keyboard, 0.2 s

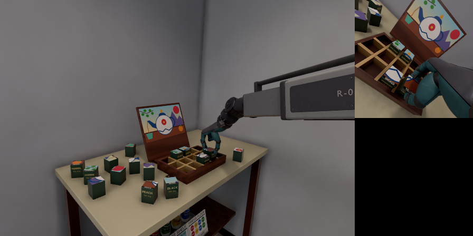R 155 322 815, 5 100 1, -71 3 70, 37, tips 15 17 122, 24 69 123, 6 70 123, -8 28 65, -17 31 56. Base. Camera 390, 1 22 98, 100 -4 0

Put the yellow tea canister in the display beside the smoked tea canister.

> d2 f5 w1 j2 x15
